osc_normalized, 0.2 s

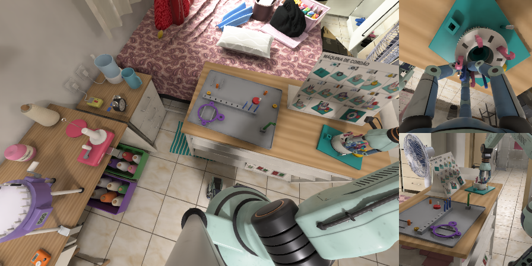R 387 -437 79, 0 5 -100, -7 -100 -5, 12, tips 0 -15 146, 12 6 146, -11 6 146. Base. Camera 26 225 704, 35 10 -93, 26 -96 0

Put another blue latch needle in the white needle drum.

[0.000, 0.000, 0.000, 0.000, 0.000, 0.000, 0.80, 0.000, 0.000, 0.000, 0.000, 0.000, 0.000, -0.008, 0.004, 0.001, 0.000, 0.000, 0.000]
